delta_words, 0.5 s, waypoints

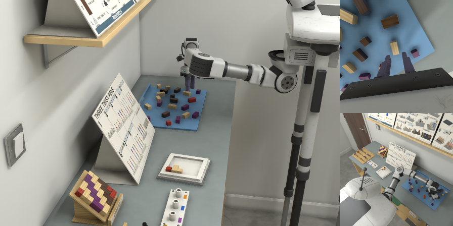R 109 864 2132, 0 100 -1, 60 1 80, 31. Base. Camera 1780, 0 43 90, 100 -1 0

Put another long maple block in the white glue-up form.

R right 1 down 25 near 1 ccw 1
